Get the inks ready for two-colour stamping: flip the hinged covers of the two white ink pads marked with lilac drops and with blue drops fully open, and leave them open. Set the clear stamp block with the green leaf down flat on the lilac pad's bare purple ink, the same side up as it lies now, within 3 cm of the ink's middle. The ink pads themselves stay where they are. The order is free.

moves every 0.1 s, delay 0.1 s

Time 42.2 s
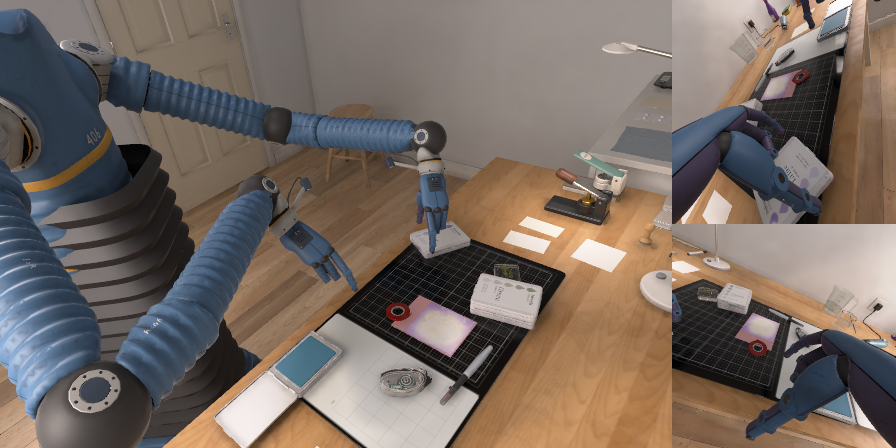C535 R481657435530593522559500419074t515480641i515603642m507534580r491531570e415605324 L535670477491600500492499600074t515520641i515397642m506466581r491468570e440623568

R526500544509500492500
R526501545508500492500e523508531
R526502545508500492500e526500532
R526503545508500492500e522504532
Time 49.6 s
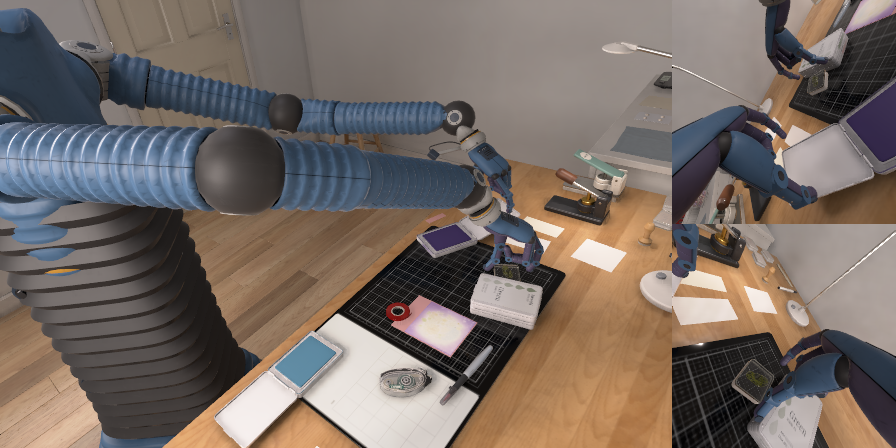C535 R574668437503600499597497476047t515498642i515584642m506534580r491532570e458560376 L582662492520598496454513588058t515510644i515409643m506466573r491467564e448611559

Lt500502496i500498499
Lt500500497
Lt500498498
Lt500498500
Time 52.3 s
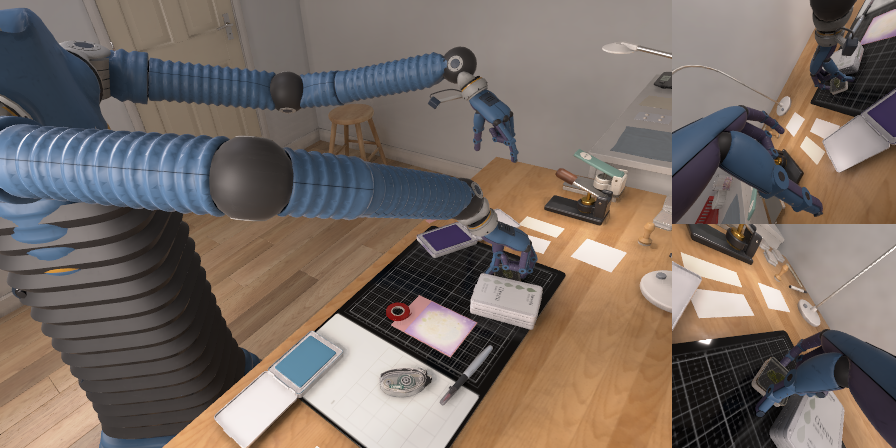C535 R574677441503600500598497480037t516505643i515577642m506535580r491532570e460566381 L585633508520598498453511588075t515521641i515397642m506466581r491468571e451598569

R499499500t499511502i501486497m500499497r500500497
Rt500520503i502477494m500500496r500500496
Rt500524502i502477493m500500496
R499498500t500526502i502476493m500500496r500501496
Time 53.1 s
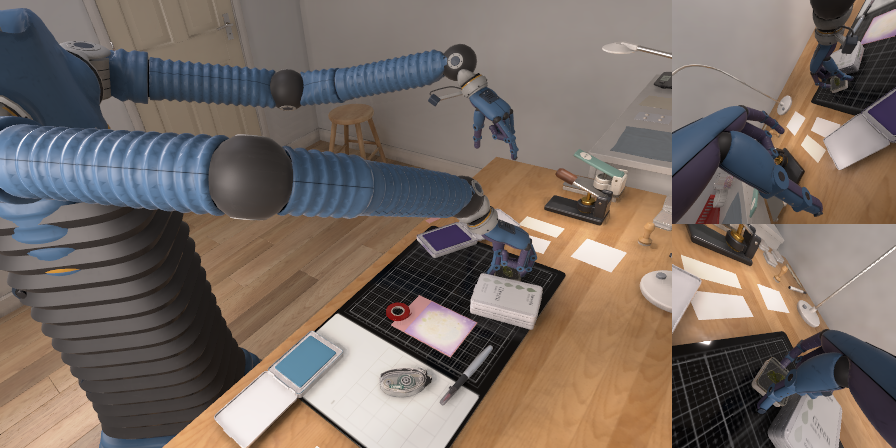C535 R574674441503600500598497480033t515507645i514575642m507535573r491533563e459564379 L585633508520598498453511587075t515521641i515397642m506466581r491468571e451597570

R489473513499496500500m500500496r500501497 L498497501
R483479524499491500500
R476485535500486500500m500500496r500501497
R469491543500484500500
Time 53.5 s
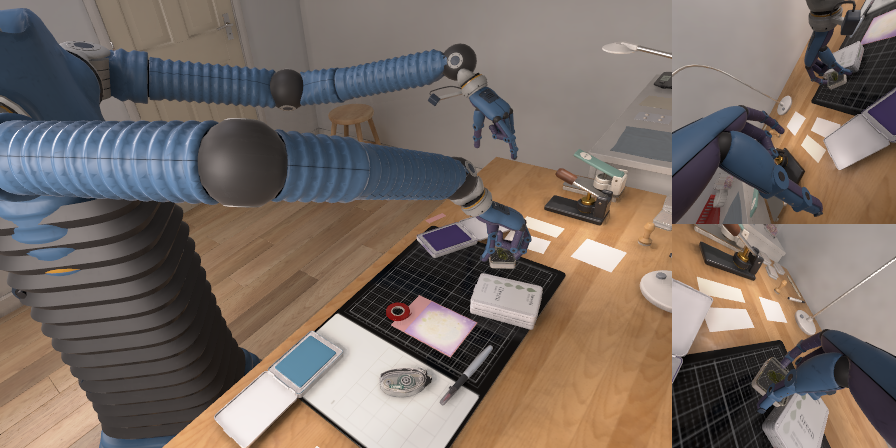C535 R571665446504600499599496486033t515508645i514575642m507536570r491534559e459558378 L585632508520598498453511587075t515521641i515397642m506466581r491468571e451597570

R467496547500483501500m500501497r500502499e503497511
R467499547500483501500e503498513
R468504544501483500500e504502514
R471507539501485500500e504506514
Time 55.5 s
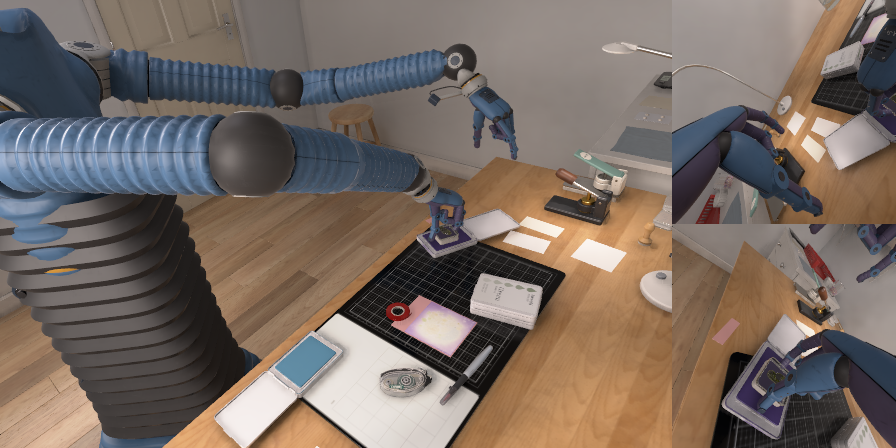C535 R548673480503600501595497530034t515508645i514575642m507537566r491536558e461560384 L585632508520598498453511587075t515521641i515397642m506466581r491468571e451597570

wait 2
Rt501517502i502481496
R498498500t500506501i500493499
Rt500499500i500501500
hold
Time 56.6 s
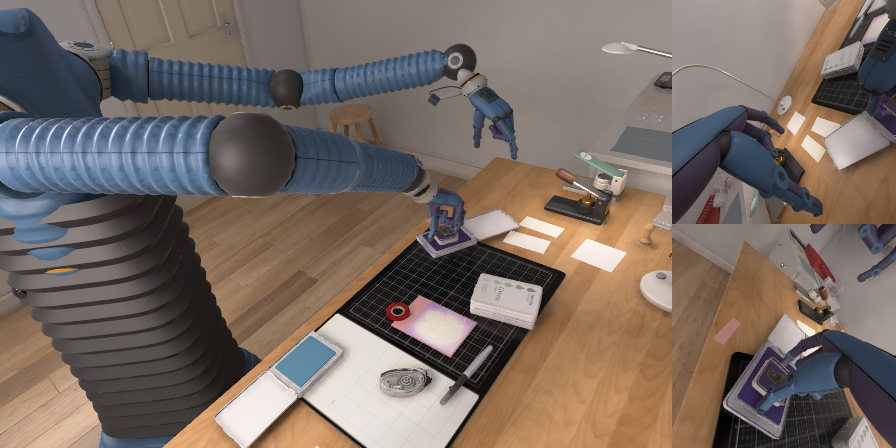C535 R547673480503600501595497530038t515505644i514579642m507537566r491536558e461560384 L585632509520598498453511587075t515521641i515397642m506466581r491468571e451597570

R499487500t500489498i500510500m500499507r500496508
R499475500t500490501i501509500m500499507r500499507
R497464500t500489499i501509500m500499506r500499505
R489456504t500487498i501510500m500499505r500500504
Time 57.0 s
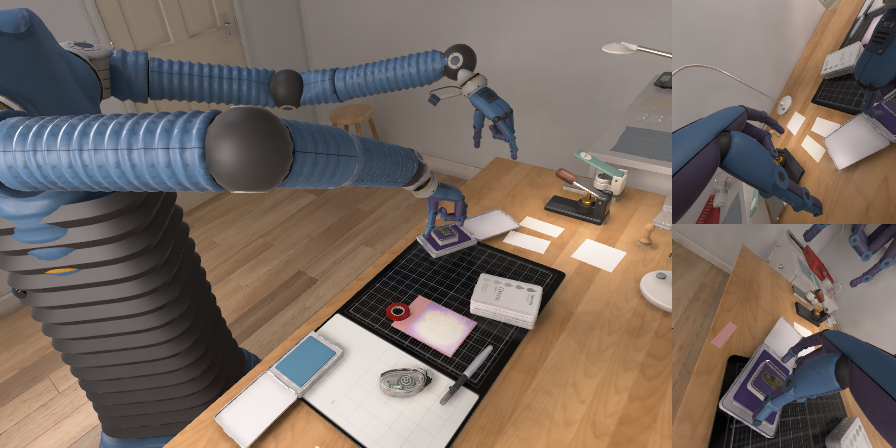C535 R547668480503600501595497530056t515492643i514591642m507535575r491532566e460556383 L585633508520598498453511587075t515521641i515397642m506466581r491468571e451597570

R480454507i500509500
R469458512m500500502r500500501e496473496
R462465514e496476497
R465474513e498483501
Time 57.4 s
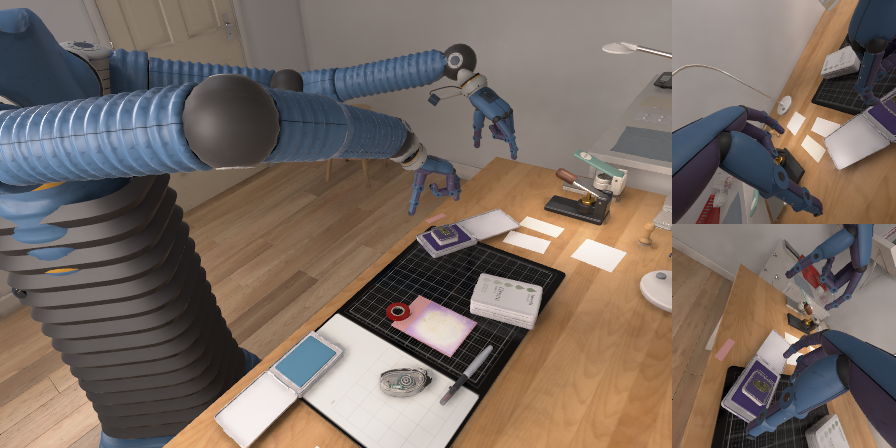C535 R538648484504600501595496530074t515480641i515603642m507534580r491532570e457542378 L585632508520598498453511587075t515521641i515397642m506466581r491468571e451597570

R475481509
R486489505
hold
hold
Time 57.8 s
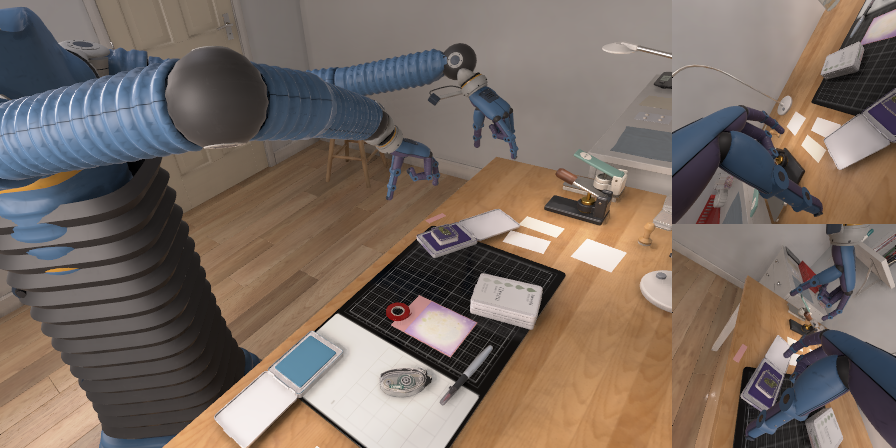C535 R529642488504600501595496530075t515479641i515603642m507534580r491532570e457538377 L585632509520598498453511587075t515521641i515397642m506466581r491468571e451597570

hold
hold
hold
hold
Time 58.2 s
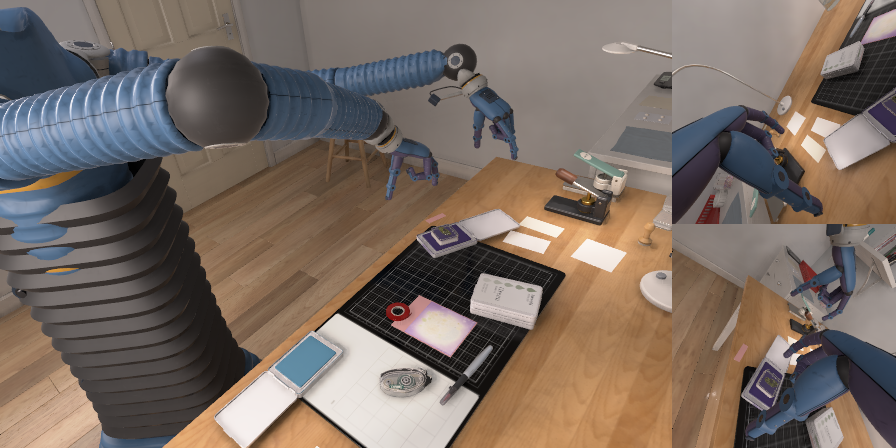C535 R529642488503600501595497530075t515479641i515603642m507534580r491532570e457538377 L585632508520598498453511587075t515521641i515397642m506466581r491468571e451597570

hold
hold
hold
hold
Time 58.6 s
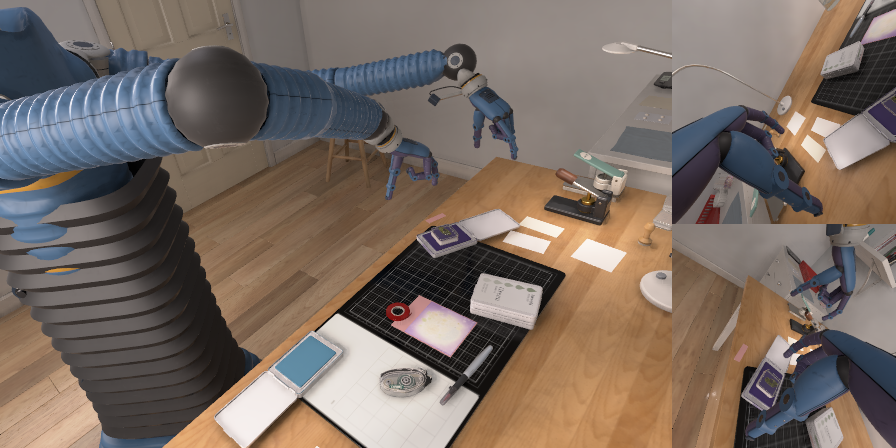C535 R529642488503600501595497530075t515479641i515603642m507534580r491532570e457538377 L585632508520598498453511587075t515521641i515397642m506466581r491468571e451597570

hold
hold
hold
hold
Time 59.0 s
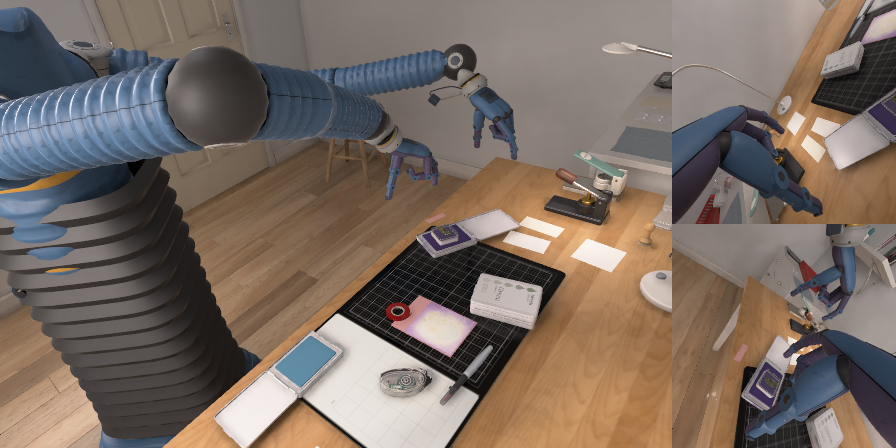C535 R529642488503600501595497530075t515479641i515603642m507534580r491532570e457538377 L585633508520598498453511587075t515521641i515397642m506466581r491468571e451597570

done
